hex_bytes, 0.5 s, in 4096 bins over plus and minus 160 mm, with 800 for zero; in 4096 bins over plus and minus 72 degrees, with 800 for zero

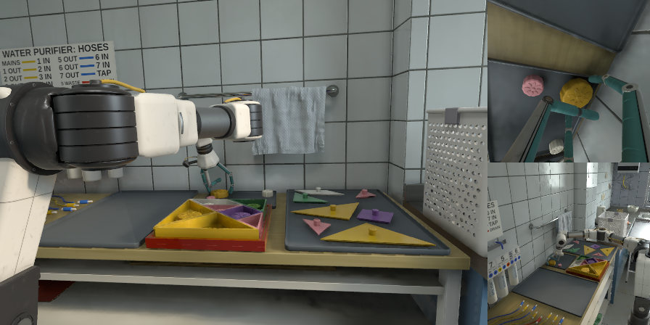R -121 308 1184, 14 93 35, 34 -38 86, 94, tips 0 53 155, 47 27 200, -46 27 200. Base. Camera 324, -1 15 99, 100 4 0

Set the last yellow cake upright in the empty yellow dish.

8008008008008008009BF80080080074B78B7F78907A97F2800800800
